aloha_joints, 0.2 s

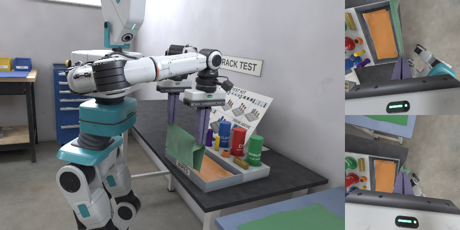R joints 106 47 -92 94 -79 99 96, 484 -251 183, 0 -1 -100, -75 -66 0, 3. L joints 106 -3 -86 89 -74 93 44, 350 -96 184, 0 -1 -100, -75 -66 1, 2. Torso joints 359. Base. Camera 555 -1044 489, -20 94 -28, 97 23 8
[1.855, -0.053, -1.507, 1.549, -1.285, 1.618, 0.764, 0.02, 1.842, 0.818, -1.608, 1.632, -1.380, 1.724, 1.673, 0.02, 0.359, 0.000, 0.000, 0.000]

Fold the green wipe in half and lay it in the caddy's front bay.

[1.855, -0.053, -1.507, 1.548, -1.284, 1.619, 0.765, 0.01, 1.842, 0.818, -1.608, 1.632, -1.381, 1.724, 1.672, 0.02, 0.359, 0.000, 0.000, 0.000]
